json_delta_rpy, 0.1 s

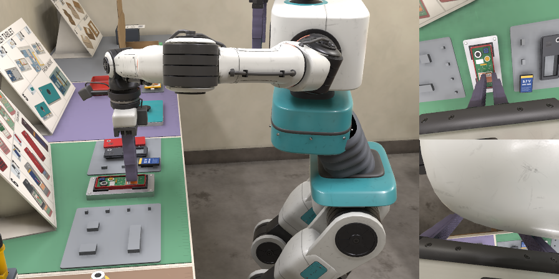R 185 -104 1059, 0 0 -100, 0 100 0, 128. L 441 259 837, -1 3 -100, 26 -97 -3, 15. Base. Camera 88 1206 1371, 16 -90 -41, -99 -17 -1

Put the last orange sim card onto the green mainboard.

{"left": {"grip": 0.23}}
